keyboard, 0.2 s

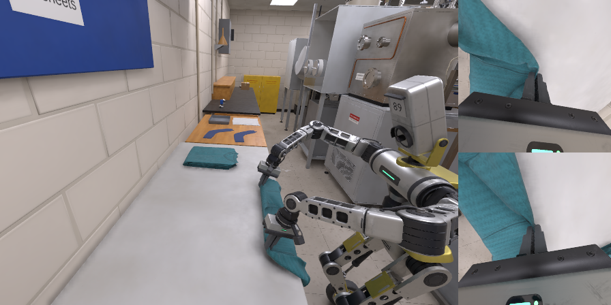R 197 604 959, -31 95 2, -95 -31 7, 3. L 165 603 547, -31 95 3, -95 -31 -7, 4. Base. Camera 1501, 2 41 91, 100 -4 0

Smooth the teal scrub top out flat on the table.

R> x3 L> x3 B 4 0 0.0
